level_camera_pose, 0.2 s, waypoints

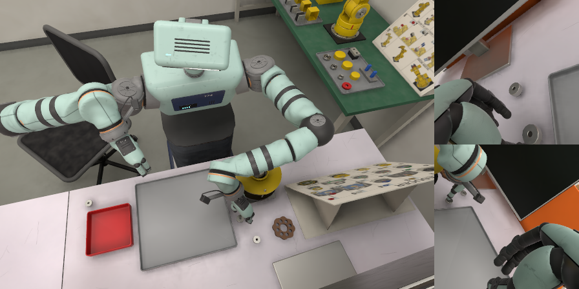R -201 588 274, 0 100 -1, 57 -1 -82, 13, tips 12 26 105, 20 52 105, 6 52 105. L 83 782 189, 0 100 1, -76 0 65, 23, tips 13 -15 105, 13 -64 105, 5 -37 63. Base. Camera 832, 0 86 50, 100 -1 0
R450647319500600499557499418013t500500500i500500500m500500500 L521696297500600501424500565023t500500500i500500500m500500500 B500500500

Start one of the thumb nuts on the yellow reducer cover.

R450647318499600499557500418015 L521704297500600501424500565023t500499500m500500499
